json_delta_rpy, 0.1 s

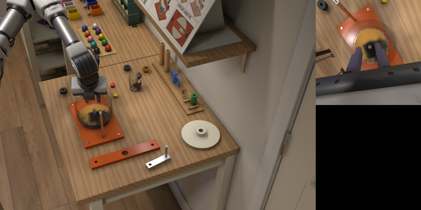R 568 1 113, 12 35 -93, 94 -33 0, 30. Base. Camera 347 -1037 1028, 30 68 -67, 92 -40 2

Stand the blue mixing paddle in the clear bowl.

{"arm": {"position": {"x": 9.4, "y": 2.7, "z": 1.6}, "rotation": {"roll": 0.3, "pitch": 0.1, "yaw": -1.1}}}
